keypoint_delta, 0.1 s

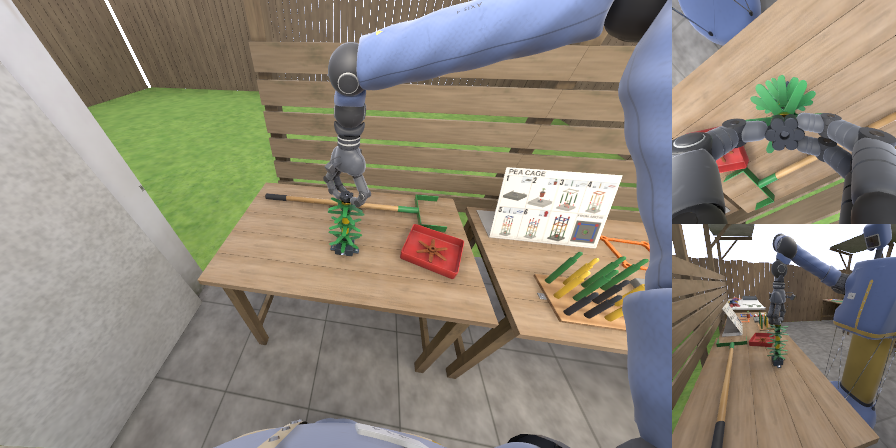R 33 435 580, 0 100 0, -70 0 72, 32, tips 0 -31 159, 15 23 159, -15 25 160. Base. Head 1 43. Camera 689, 0 69 73, 100 0 0

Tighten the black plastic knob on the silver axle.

R499499500487500505517501492t500516492i500490496m500487495 E499500
